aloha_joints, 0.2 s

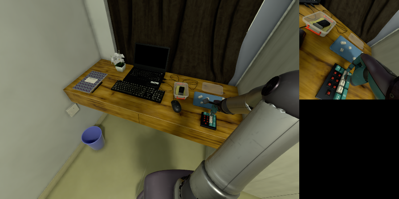R joints 45 28 13 113 37 4 -51, 494 -239 61, 1 0 -100, 94 -35 1, 3, tips 15 33 125, 16 58 126, 6 44 67, -10 42 59, -21 40 54. Torso joints 560. Base. Camera 21 154 695, 68 1 -74, 1 -100 0
[0.779, 0.485, 0.231, 1.971, 0.651, 0.077, -0.889, 0.03, 0.015, 0.033, 0.125, 0.016, 0.058, 0.126, 0.006, 0.044, 0.067, -0.010, 0.042, 0.059, -0.021, 0.040, 0.054, 0.560, 0.000, 0.000, 0.000]

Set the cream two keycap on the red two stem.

[0.947, 0.434, 0.413, 2.107, 0.658, 0.007, -0.933, 0.00, 0.016, 0.042, 0.123, 0.017, 0.050, 0.124, 0.006, 0.044, 0.066, -0.010, 0.041, 0.059, -0.021, 0.040, 0.055, 0.560, 0.000, 0.000, 0.000]
